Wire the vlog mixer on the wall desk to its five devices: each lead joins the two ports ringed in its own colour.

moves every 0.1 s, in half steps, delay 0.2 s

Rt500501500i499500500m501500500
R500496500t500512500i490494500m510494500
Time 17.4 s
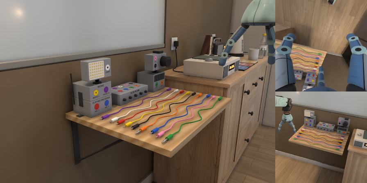C515 R576519391501600500422501438142t500418647i571541647m429541647e646436346

R500490500
R500490500t500511500i491495500m509495500
Rt500507499i491495499m509495499
R500500500t500506500i491495500m509495500
Rt500505500i491495500m509495500
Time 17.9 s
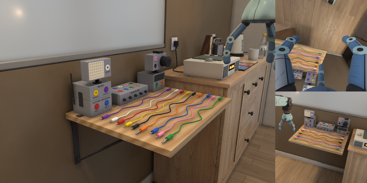C515 R576517391501600500422501438123t500431647i560535647m440535647e646436345

Rt500506500i490494500m510494500
Rt500507500i490494500m510494500
Rt500508500i490494500m510494500 B501500500
Rt500508500i490494500m510494500 B507499503
Rt500508500i490494500m510494500 B516497507
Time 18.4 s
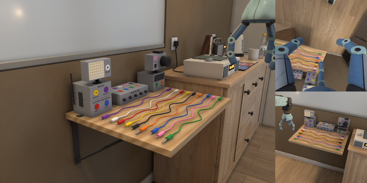C515 R576517391501600500422501438094t500441647i546526647m454526647e646436345

Rt500508500i490494500m510494500 B527494511
Rt500508500i489494500m511494500 B537492515
Rt500511500i489494500m511494500 B544491519
Rt500512500i489494500m511494500 B551490521
Rt500512500i489494500m511494500 B557490523
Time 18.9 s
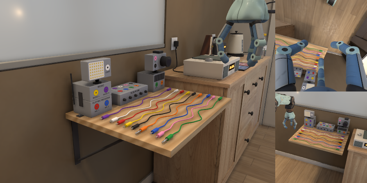C515 R567517399501600501424501435064t500453647i532518647m469518647e640436355

Rt500512500i489493500m511493500 B561489525
Rt500513500i495497500m505497500 B565488527
Rt500513500i495497500m505497500 B566488528
Rt500513500i496498500m504498500 B565488528
Rt500503499i493496498m507496498 B562488526
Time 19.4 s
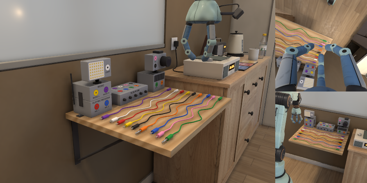C515 R544517418501600501431501428031t500472647i518510647m482510647e622436380

Rt500500499i498499499m502499499 B558489524
Rt500505498i494496497m506496497 B554490522
Rt500514495i486492492m514492492 B546491520
Rt500521491i478487485m522487485 B538493516
Rt500498502i504502502m496502502 B529494512
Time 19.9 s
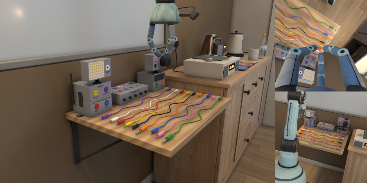C515 R520517435501600500438501422015t500481646i512507645m488507645e601436405

Rt500493504i509506505m491506505 B519496508
Ri509507505m491507505 B509498504
hold
hold
hold
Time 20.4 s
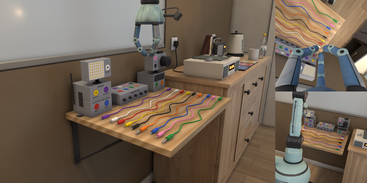C515 R511517441501600500440501420015t500483646i513507646m487507646e591436415

hold
hold
hold
hold
R500506500
R500518500e499516502
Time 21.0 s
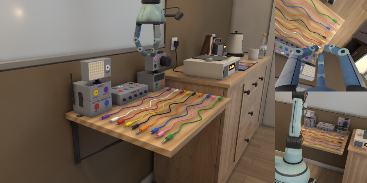C515 R511517440501600501440501420018t500483646i515508647m485508647e591436414

R499532502e499534502
R500544500e499544504
R500552500e498544503
R499550502e496544505
R499546502e499544504
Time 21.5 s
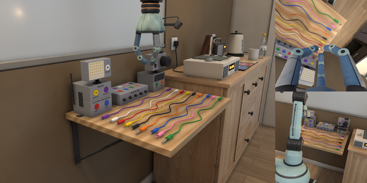C515 R511524440501600501440501420018t500483646i515508647m485508647e591442415

R500540500e499542504
R500538500e499542504
R500538500e499540504
R500538500e502540504
R501536498e502538504
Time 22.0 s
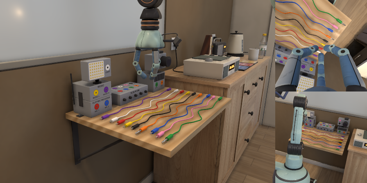C515 R511538440501600501440501420018t500483646i515508647m485508647e591453416

R501536498e502538504
R501534498e502536504
R501524498e503532502
R501512498
hold
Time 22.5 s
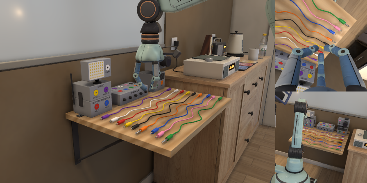C515 R511548440501600501440501420018t500483646i515508647m485508647e591464417

hold
hold
hold
R499480502499504507500t500498500i502501500m498501500
R495464506496512515500
R481478521485528516500t500498500
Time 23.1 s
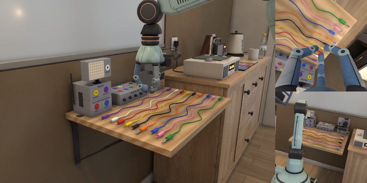C515 R511549440501600501440501420018t500483646i515508647m485508647e592466417

R462508533475544516500
R450530545467558517500
R448538548461566518500
R448540548459566517500
R448546548458566515500
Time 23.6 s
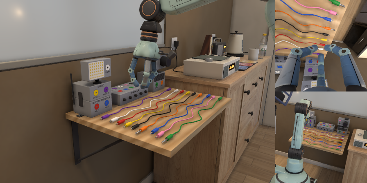C515 R503547446484598486419479445022t500481646i517509647m484509647e590467420

R450548545456566514500
R451550543456566514500
R454548540459560511500
R459546534461554508500
R462544523467544507500
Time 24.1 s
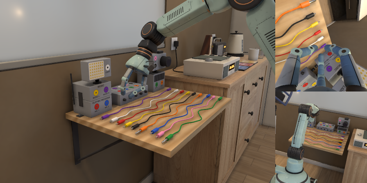C515 R488559458456584467410459515022t500481646i517509647m483509647e581475431

R466540512476532504500
R474530500486516502500
R482520494
R491512493497500500500
hold
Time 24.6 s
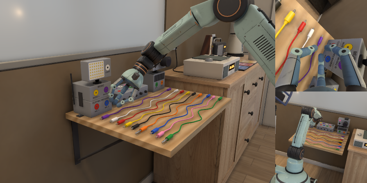C515 R478569463441572465424465555022t500481646i517509647m483509647e574482438

R498502499
hold
hold
hold
R491508493502496501500
R481516485502492501500
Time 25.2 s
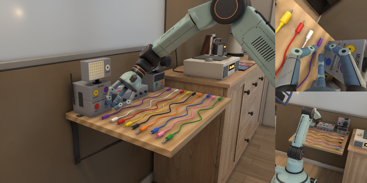C515 R476571462441572464424466556022t500481646i517509647m483509647e573483439

R473522482502488501500
R473524479502488501500
R478526483500492500500
R486526489498496499500
R492522494498498499500
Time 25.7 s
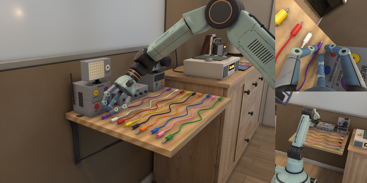C515 R471575458443572460421464549022t500481646i517509647m483509647e568487440

R497518498
R498514499498500499500t500498501
hold
Rt500495503m498499501
Rm497499501
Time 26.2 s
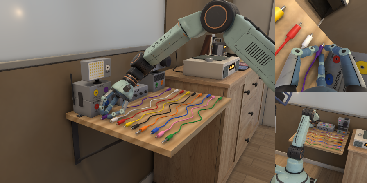C515 R470579456445572458419466548020t500484645i517509647m485510646e565490441

Rt500494503
Rt500493503
Rm496498501
Rt500497502i498499500m500498500
R497512500t500518495i497498500m515490493
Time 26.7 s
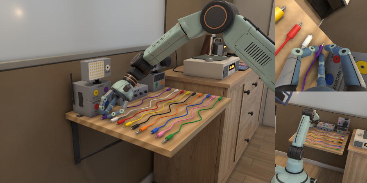C515 R470579456445572458419466548020t500484645i517509647m485510646e565491441

hold
Rm511492494
Rt500508498m509487494
Rt500505498
Rm509485493
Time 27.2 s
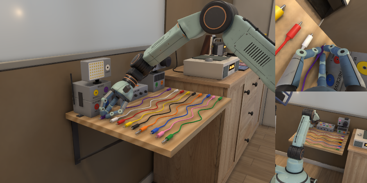C515 R470580456445572458419466548011t500493645i514508647m489513646e565491441

hold
hold
Rt500505498
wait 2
R499498502
R500486503
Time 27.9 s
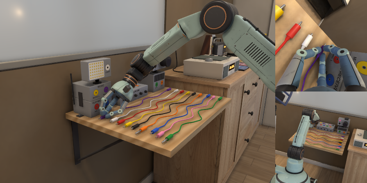C515 R469580457445572458419466548011t500492645i514508647m488512646e565491441

R503472502
R505464504t500511495
R505460504t500513495m509489494
R505462504t500515494
R503478502t500515494
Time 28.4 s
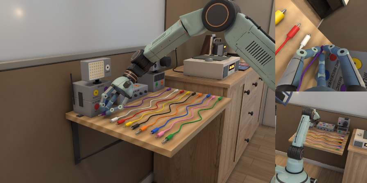C515 R470575457445572458419466548011t500490647i514508647m488509646e567489440

Rt500515494
Rm510487493
R500500500
hold
R503496500
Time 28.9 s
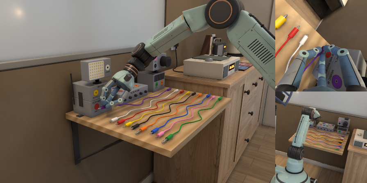C515 R471570458445572458419466548010t500494648i514508647m488512647e569487439

R512478501506498502500
R523460503515494507500
R530458510528488506500
R533464520538484507500
R530470530545480507500
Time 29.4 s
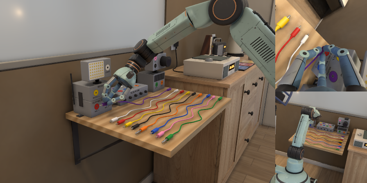C515 R473565458444573461419461544010t500494648i514508647m488512647e572483437

R526472538549476508500
R521476542549476505500
R519478545550476504500
R515478547550474504500
R512480550550474504500
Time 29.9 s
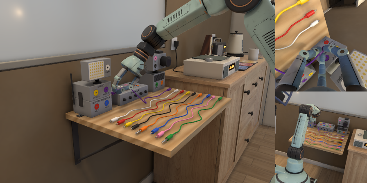C515 R481557467444581482417444507010t500494648i514508647m488512647e581475431

R508482549550474501500
R505482549550474498500
R501484551549474495500
R500488553546474495500
R497490553546472495500
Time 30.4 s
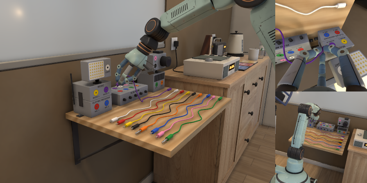C515 R484551482444582507423451460010t500494648i514508647m488512647e584472428

R494488554548472494500
R492490552549472492500
R491492554549474490500
R489496557547474488500
R486498555546474490500
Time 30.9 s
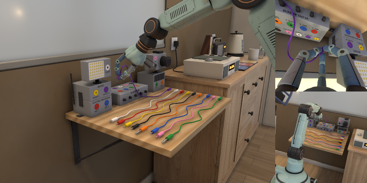C515 R483548496443578526435477427010t500494648i514508647m488512647e583473430

R485500552541474489500
R486508545537478488500
R483522538529484489500
R481534528517488491500
R487532517508494493500
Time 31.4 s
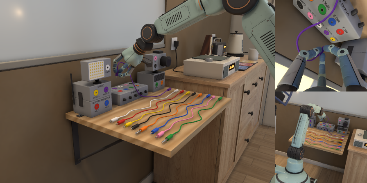C515 R479548512442569544458521412010t500494648i514508647m488512647e579477434

R493524509
R496514502
R499508502
hold
R500500500
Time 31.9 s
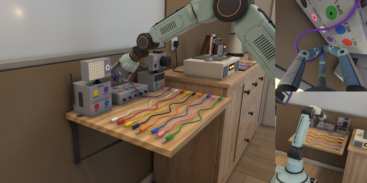C515 R475555517443568546465530412010t500494648i514508647m488512647e574482438

hold
hold
R502508501501498498500
R502514501502496497500
R500516503504496495500
R500516503504498495500
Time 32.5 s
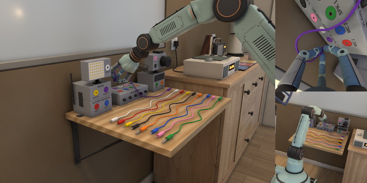C515 R475556517443568546465531411010t500494648i514508647m488512647e574482438

R499514502
R497512500
R497512500500498500500
R497512500
R499510502
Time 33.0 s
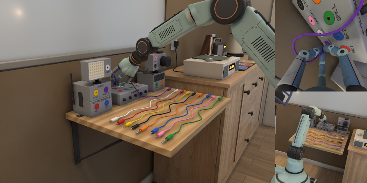C515 R475559517444569547468534412010t500494648i514508647m488512647e573483439

R500510500
R501514498
R500516500
hold
hold
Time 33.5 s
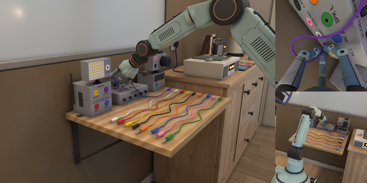C515 R475562517444569546468534411010t500494648i514508647m487512647e572484439

hold
R500504500t500506497m506493497
R500500500t500501500m501500500
R497500500496498492500t500498500i502501500m498501500
R496498502491498483500t500496500i504502500m497502500
R493498502484498475500t500485499i508505500m492503499
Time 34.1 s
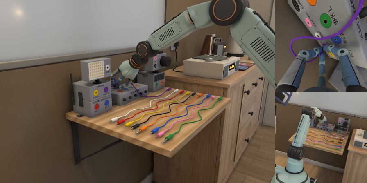C515 R475563517444569546468534411011t500494648i514508647m487512647e572484439

R492496501481496473500t500484498i504503500m491501499
R490496503478494473500t500490499i500501500m495499500
R490496503480494474500t500498499i498499500m501496500
R490498503484494478500t500502500m505496500
R493498502486494482500
